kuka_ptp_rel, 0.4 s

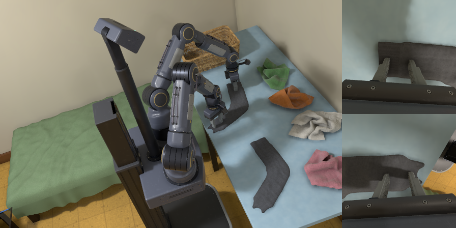R joints -63 64 -17 99 5 35 113, 323 135 820, 0 0 -100, -91 -42 0, 40. L joints 17 45 -3 86 -24 45 -13, 512 359 819, 0 0 -100, -19 -98 0, 40. Torso joints 514. Base. Camera 40 -1160 2201, 4 73 -68, 94 -25 -22

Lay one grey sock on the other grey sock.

R: PTP_REL {A1 0.11, A2 0.60, A3 0.10, A4 -0.06, A5 0.10, A6 -0.54, A7 -0.02}
L: PTP_REL {A1 0.07, A2 0.58, A3 -0.14, A4 0.13, A5 -0.12, A6 -0.72, A7 0.17}
